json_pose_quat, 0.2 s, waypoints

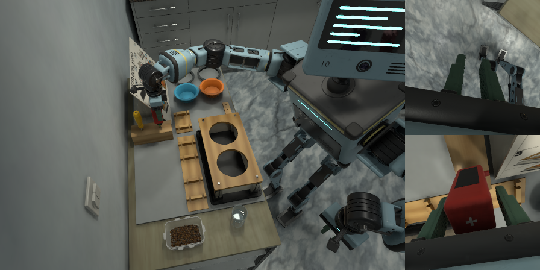R 625 -426 1009, 0 1 -100, -35 -93 -1, 65. L 411 335 1052, 0 0 -100, 0 -100 0, 22. Base. Camera 834 319 1858, -29 -51 -81, -86 52 -2
{"right": {"position": [0.625, -0.426, 1.009], "rotation": [0.006, -0.984, 0.180, 0.001], "gripper": 0.065}, "left": {"position": [0.411, 0.335, 1.052], "rotation": [0.001, 1.000, 0.002, 0.000], "gripper": 0.022}, "base": [0.000, 0.000, 0.000]}

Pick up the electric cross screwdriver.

{"right": {"position": [0.637, -0.431, 0.995], "rotation": [0.002, -0.984, 0.177, -0.002]}, "left": {"position": [0.410, 0.336, 1.052], "rotation": [0.001, 1.000, -0.004, 0.001]}, "base": [0.000, 0.000, 0.001]}
